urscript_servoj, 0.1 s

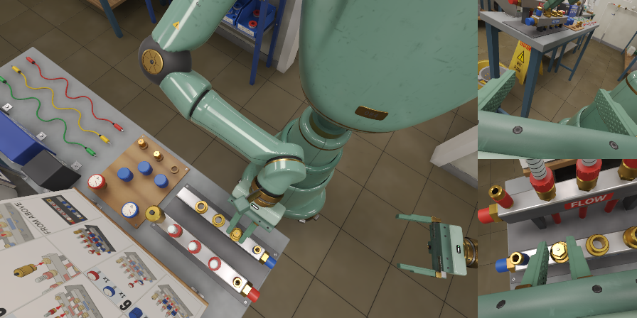R joints 39 37 -84 106 31 -100 -47, 424 -196 91, 62 -24 -75, -36 -93 -1, 25. L joints 7 30 -19 57 147 -99 92, 327 215 54, 7 -97 -21, -99 -8 6, 110. Torso joints 489. Base. Camera 485 -210 673, -38 -5 -92, -26 96 6
servoj([0.6816, 0.6411, -1.4740, 1.8521, 0.5333, -1.7420, -0.8266]) # right
rq_move(197) # right
servoj([0.1194, 0.5292, -0.3364, 0.9997, 2.5675, -1.7211, 1.6092]) # left
rq_move(0) # left
set_torso([0.489])
set_base([0.000, 0.000, 0.0000])

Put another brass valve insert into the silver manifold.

servoj([0.6835, 0.6512, -1.4660, 1.8741, 0.5465, -1.7581, -0.8274]) # right
